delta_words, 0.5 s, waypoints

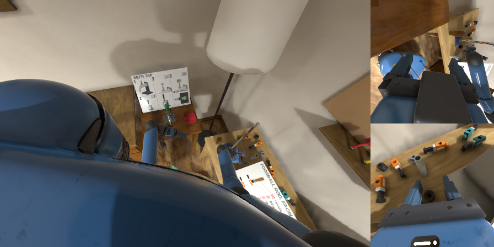R 426 904 210, 83 55 -12, -12 -4 -99, 53. L -46 783 338, 62 78 9, 77 -59 -24, 94. Base. Camera 980, 0 87 49, 100 0 0

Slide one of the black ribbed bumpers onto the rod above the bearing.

R left 16 down 12 away 18 tipaway 3 tipleft 5 L up 1 B500500500
